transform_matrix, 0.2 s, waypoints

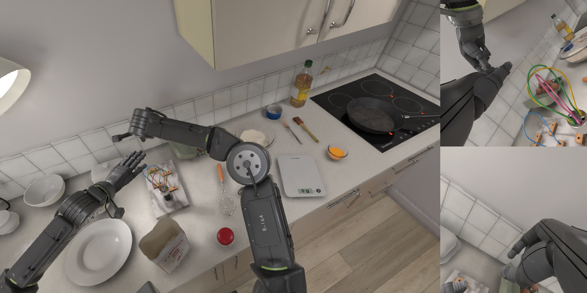R 672 -71 308, 19 11 -98, 98 -11 18, 6, tips 12 26 104, 13 53 106, 5 37 62, -8 34 55, -18 33 50. L 562 -3 237, 33 -33 -88, -62 63 -47, 25, tips 47 -87 62, 23 -121 81, 3 -129 86, -15 -122 82, -33 -101 75. Base. Camera 78 -89 836, 60 -28 -75, -46 -89 -4
right matrix: 0.086 0.978 0.190 0.672 0.989 -0.107 0.107 -0.071 0.125 0.178 -0.976 0.308; gripper: 0.006; thumb: 0.012 0.026 0.104; index: 0.013 0.053 0.106; middle: 0.005 0.037 0.062; ring: -0.008 0.034 0.055; little: -0.018 0.033 0.050
left matrix: -0.712 -0.621 0.328 0.562 -0.702 0.629 -0.334 -0.003 0.001 -0.469 -0.883 0.237; gripper: 0.025; thumb: 0.047 -0.087 0.062; index: 0.023 -0.121 0.081; middle: 0.003 -0.129 0.086; ring: -0.015 -0.122 0.082; little: -0.033 -0.101 0.075
base: 0.000 0.000 0.000

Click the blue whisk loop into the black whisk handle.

right matrix: 0.103 0.977 0.189 0.702 0.995 -0.102 -0.014 -0.070 0.006 0.190 -0.982 0.310; index: 0.012 0.053 0.106; ring: -0.008 0.034 0.056
left matrix: -0.706 -0.627 0.329 0.561 -0.708 0.626 -0.327 -0.070 -0.001 -0.464 -0.886 0.237; gripper: 0.024; thumb: 0.046 -0.088 0.062; ring: -0.014 -0.121 0.082; little: -0.033 -0.102 0.072
base: 0.000 0.001 0.000
